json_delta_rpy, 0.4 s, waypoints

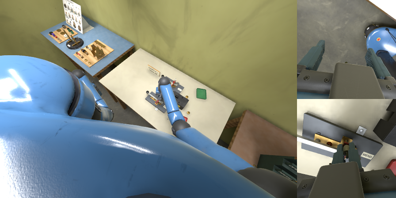R 493 73 72, 0 0 -100, 28 -96 0, 14. L 300 596 123, 0 0 -100, 0 -100 0, 94. Base. Camera 87 23 855, 40 16 -90, 38 -93 0

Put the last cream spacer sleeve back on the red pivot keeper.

{"right": {"position": {"x": 0.1, "y": 0.0, "z": 4.3}, "rotation": {"roll": 0.1, "pitch": 0.0, "yaw": 0.0}, "grip": 0.26}, "left": {"position": {"x": 0.1, "y": 0.0, "z": -0.1}}, "base": {"forward": 0.1, "left": 0.1, "turn_left": 0.0}}
